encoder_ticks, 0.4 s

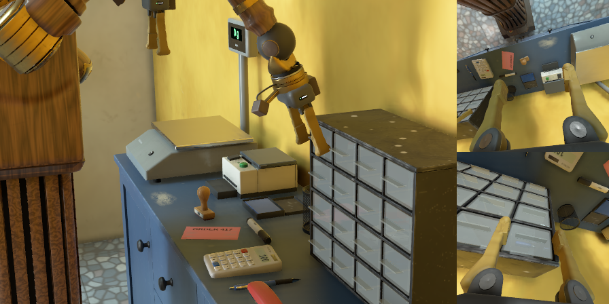R joints 132 -5 -11 99 44 -18 -42, 559 -275 262, 34 0 -94, 0 100 0, 78. L joints 160 22 31 123 -37 -55 48, 362 166 408, 0 0 -100, 0 100 0, 100. Torso joints 528. Camera -23 -1587 639, 29 92 -27, 95 -31 -3
3555,1990,1921,3173,2543,1844,1575,78,3864,2295,2403,3445,1631,1425,2596,100,528

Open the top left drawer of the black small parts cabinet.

3556,1993,1926,3176,2544,1855,1570,47,3863,2295,2403,3444,1631,1425,2596,100,528
